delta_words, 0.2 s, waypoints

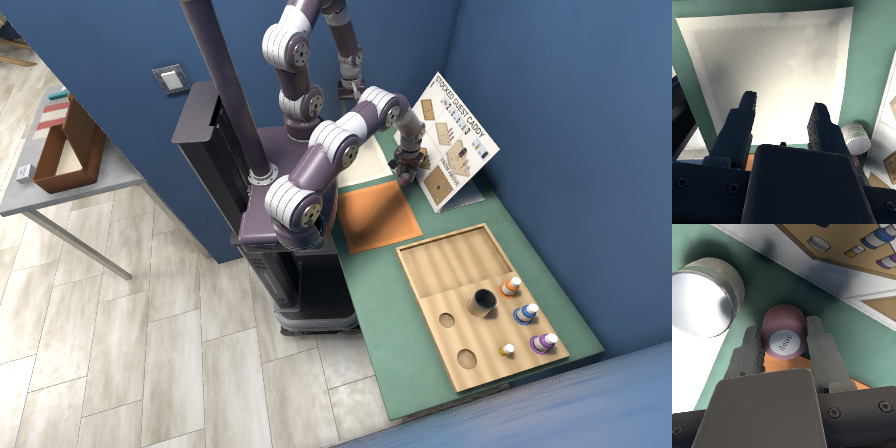R 194 938 814, 1 100 1, 82 0 -58, 40. L 4 792 1011, 0 100 1, 100 0 2, 48. Base. Camera 973, -6 84 54, 100 7 0

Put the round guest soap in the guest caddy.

R down 2 tipaway 0 close 6 L right 0 B500500500
